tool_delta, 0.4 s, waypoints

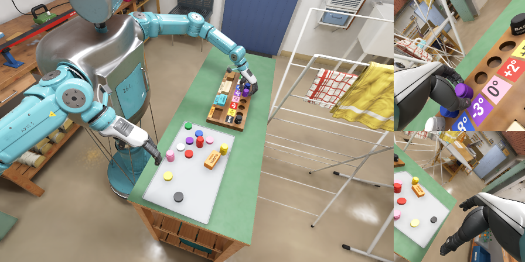R -143 490 307, 0 100 0, 95 0 -32, 96, tips 15 -12 123, 21 106 124, 4 106 125. L 321 745 905, 0 100 0, -87 0 50, 41, tips 15 -19 124, 24 -74 125, 6 -74 125. Base. Camera 797, 3 78 63, 100 -4 0

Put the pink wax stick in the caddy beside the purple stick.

R500500500 L504501484500500500505t500502500i500498500m500497500
